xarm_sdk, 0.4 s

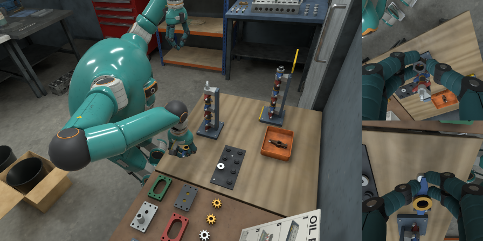R 321 -302 107, 0 13 -99, -97 23 3, 6, tips 0 -11 145, 12 11 146, -12 13 147. L 295 57 371, -2 0 -100, 76 65 -1, 7, tips 0 12 145, 12 -12 146, -12 -13 147. Base. Camera 431 -844 780, -14 72 -68, 99 9 -10
right.set_servo_cartesian([320.8, -302.4, 106.6, 178.1, 7.4, -103.3])
right.set_gripper_position(38)
right.move_thumb(0.0, -10.7, 144.7)
right.move_index(11.5, 10.9, 145.9)
right.move_middle(-11.5, 13.1, 146.9)
left.set_servo_cartesian([294.9, 57.3, 370.7, -179.3, -0.8, 130.4])
left.set_gripper_position(48)
left.move_thumb(0.0, 11.7, 144.9)
left.move_index(11.5, -11.7, 145.9)
left.move_middle(-11.5, -13.4, 147.1)
base.move(0.0, 0.0, 0.0)

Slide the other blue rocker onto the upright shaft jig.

right.set_servo_cartesian([320.6, -302.4, 169.5, 178.0, 7.4, -103.3])
right.set_gripper_position(0)
right.move_thumb(0.0, 13.8, 130.3)
right.move_index(11.5, -7.5, 137.3)
right.move_middle(-11.5, -9.9, 135.9)
left.set_servo_cartesian([294.8, 57.3, 370.8, -179.3, -0.8, 130.4])
left.set_gripper_position(0)
left.move_thumb(0.0, 5.4, 142.2)
left.move_index(11.5, -7.5, 144.1)
left.move_middle(-11.5, -7.7, 145.2)
